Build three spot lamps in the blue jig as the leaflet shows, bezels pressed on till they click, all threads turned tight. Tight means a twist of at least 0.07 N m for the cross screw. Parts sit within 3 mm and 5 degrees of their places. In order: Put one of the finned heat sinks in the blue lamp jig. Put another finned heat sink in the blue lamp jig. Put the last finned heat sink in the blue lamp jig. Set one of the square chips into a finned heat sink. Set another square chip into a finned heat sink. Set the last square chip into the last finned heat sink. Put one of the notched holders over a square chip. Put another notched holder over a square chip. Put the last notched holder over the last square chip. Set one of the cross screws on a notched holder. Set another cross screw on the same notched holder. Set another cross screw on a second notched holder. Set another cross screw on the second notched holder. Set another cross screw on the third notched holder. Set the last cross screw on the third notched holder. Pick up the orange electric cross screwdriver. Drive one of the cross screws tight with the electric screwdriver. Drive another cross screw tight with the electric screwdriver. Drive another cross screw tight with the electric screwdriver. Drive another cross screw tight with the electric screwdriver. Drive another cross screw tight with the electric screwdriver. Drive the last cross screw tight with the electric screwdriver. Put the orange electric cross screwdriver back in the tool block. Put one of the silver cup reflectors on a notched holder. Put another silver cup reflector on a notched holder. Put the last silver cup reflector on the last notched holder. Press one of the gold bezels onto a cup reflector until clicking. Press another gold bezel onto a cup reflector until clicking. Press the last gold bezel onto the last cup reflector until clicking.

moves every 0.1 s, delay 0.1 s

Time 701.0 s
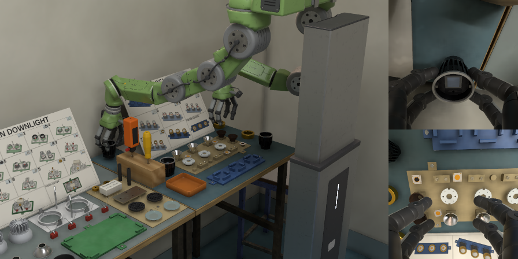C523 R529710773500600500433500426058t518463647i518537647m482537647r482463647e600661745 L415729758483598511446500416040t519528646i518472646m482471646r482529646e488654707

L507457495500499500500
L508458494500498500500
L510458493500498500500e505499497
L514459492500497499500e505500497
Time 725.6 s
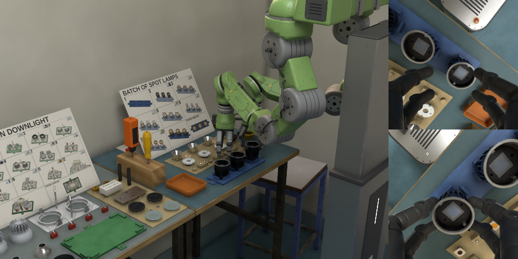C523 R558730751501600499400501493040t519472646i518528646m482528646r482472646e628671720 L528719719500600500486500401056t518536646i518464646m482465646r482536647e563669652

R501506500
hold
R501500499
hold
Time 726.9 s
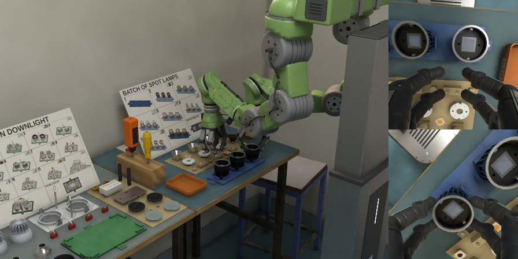C523 R557730751500600499400500493047t519468646i518531646m482531646r482469646e628671720 L518724731507599492430500429020t518518646i518482646m482482646r482518646e552669670

R502476515500496500500t499496500i500504500 L477509526495542497500t500487496i500518493m500518493r500482493
R504481527500492500500t500499500 L478509527495541498500t500500501i500500501m500499501r500500501
R504488532501491500500t500501500 L479508525496538500500t500496499i500507498m500506498r500493498
R503493531501491500500 L482507521496534501500t500507503i500490504m500491504r500510504
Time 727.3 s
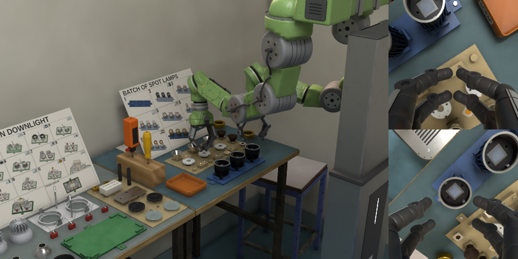C523 R558721758500600499401500486057t518463646i518536646m482536646r482465646e626668722 L507728743504598479401501484000t518510644i518493642m482493642r482507643e542664689

R502496523501493500500 L488505514498524502500
R502498512 L494502508499513502500
R502499503501499500500 L498501502500506501500i500497501
R501499499 L500499499r500501500
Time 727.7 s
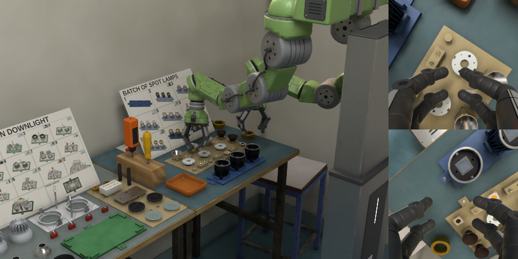C523 R559719768500600500403500477056t518464646i518536646m482536646r482465646e623666725 L501731750495596474402501521016t518516646i518485646m482485646r482516646e539660698

hold
R500499499
hold
hold
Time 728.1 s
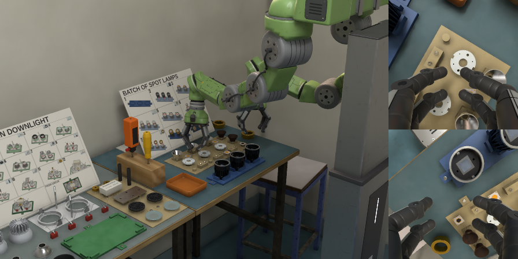C523 R560719768500600500403500477056t518464646i518536646m482536646r482465646e623666725 L501731750495597475403501523017t518517646i518484646m482484646r482516646e539660698

B503500500
B513500500
B523500500
B526500500
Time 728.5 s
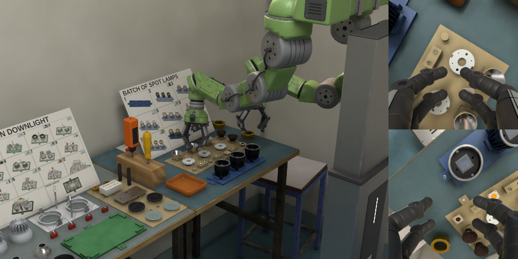C523 R559718769499600501403500477056t518464646i518536646m482536646r482465646e621666726 L500730751494597475403500523017t518517646i518484646m482484646r482516646e538660699

B520500501
hold
hold
hold
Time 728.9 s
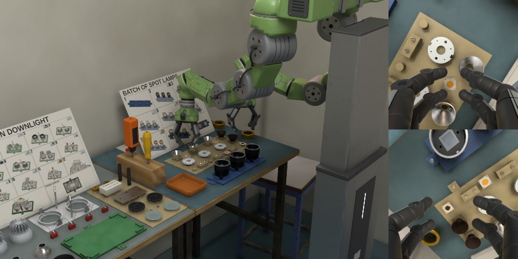C523 R550720777501600500403500476056t518464646i518536646m482536646r482465646e615666732 L491732759495596474403501523017t518517646i518484646m482484646r482516646e531660705

hold
hold
hold
hold
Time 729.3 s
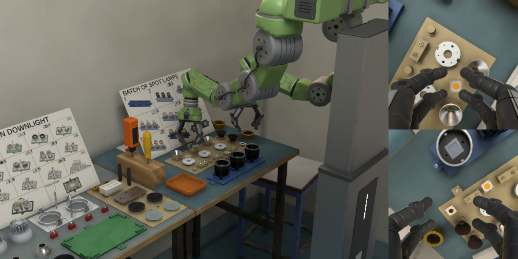C523 R553718774499600501403500476056t518464646i518536646m482536646r482465646e616666731 L494730756494597475403500523017t518517646i518484646m482484646r482516646e532660704

hold
R502499498500500500500
hold
R502498498t500504500i500496500m500496500r500504500 L502499498
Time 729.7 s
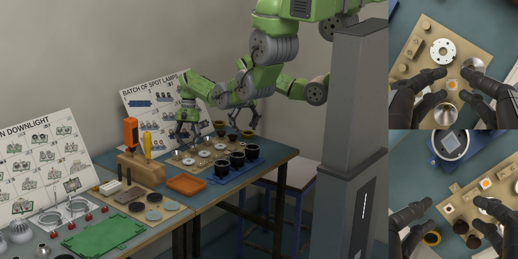C523 R551719775500600500403500476056t518464646i518536646m482536646r482465646e615666732 L493731757495597475403501523017t518517646i518484646m482484646r482516646e532660704

Rt500505500i500495500m500495500 L500505499
Rt500501500i500498500m500498500r500502500 L499511500
Rt500511498i500484497m500484497r500516497 L499512501
Rt500501500i500499500m500499500r500501500 L500509501
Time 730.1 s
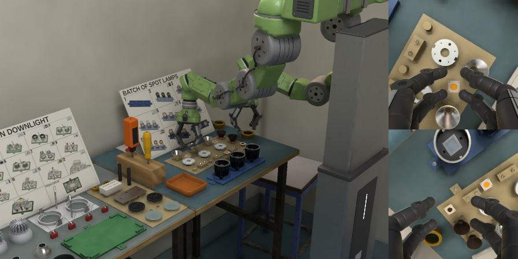C523 R552719775500600500403500476049t518468646i518532646m482532646r482468646e615666732 L493733757495597475403501523017t518517646i518484646m482484646r482516646e531660705

Rt500510498i500487497m500487497r500513497
Rt500496501i500506501m500506501r500494501 L501499498501500501500
Rm500505501r500495501 L501499498
hold
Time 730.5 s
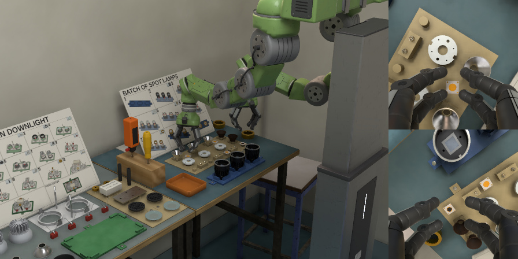C523 R552719775500600500403500476033t518475645i518523645m482523645r482477645e615666732 L493736757494597475403500523017t518517646i518484646m482484646r482516646e531660705

hold
hold
hold
R500499499
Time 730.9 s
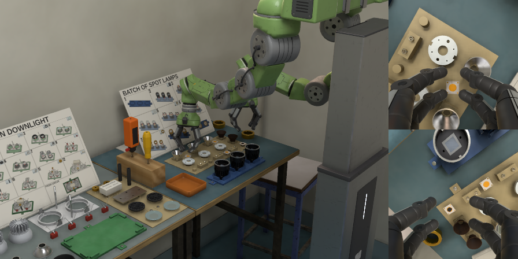C523 R552719775500600500403500476046t518469646i518531646m482531646r482469646e615666732 L493736757494597475403500523017t518517646i518484646m482484646r482516646e531660705

L500499499
hold
hold
R500500499 Lt500505500i500495500
Lt500524500i500486500
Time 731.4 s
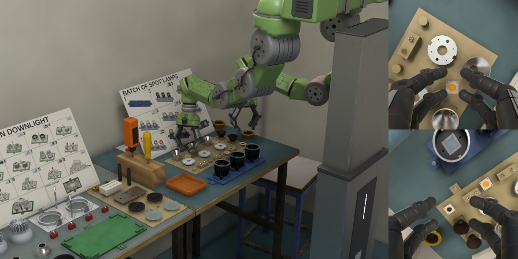C523 R552719775500600500403500476046t518469646i518531646m482531646r482469646e615666732 L493736758494597475403500523017t518517646i518484646m482484646r482516646e531660706

Lt500535502i500486500
Li500485500
Lt500518501i500490500
Lt500513500
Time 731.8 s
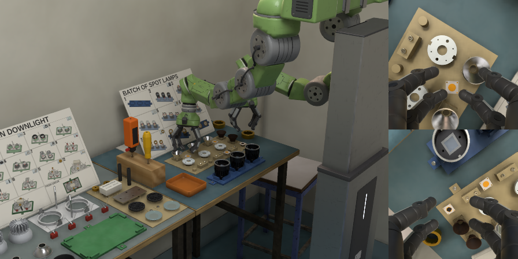C523 R551719775500600500403500476046t518469646i518531646m482531646r482469646e615666732 L493736758494597475403500523062t518548649i518470647m482484646r482516646e531660706

Lt500511500
Lt500511499
Lt500510499
Lt500510498
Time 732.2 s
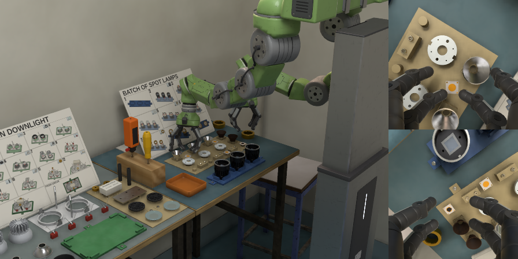C523 R551719775500600500403500476046t518469646i518531646m482531646r482469646e615666732 L493736758494597475403500523082t518562649i518464646m482484646r482516646e531660706

Lt500509498
Lt500506499
Lt500503500
L501502499t500503499
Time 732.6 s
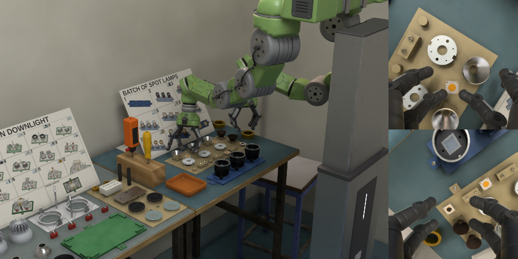C523 R551719775500600500403500476046t518469646i518531646m482531646r482469646e615666732 L493736758494597475403500523093t518574646i518464646m482484646r482516646e531660706

L501507499500501500500t500503499
L501511499
L501512498
L501509499
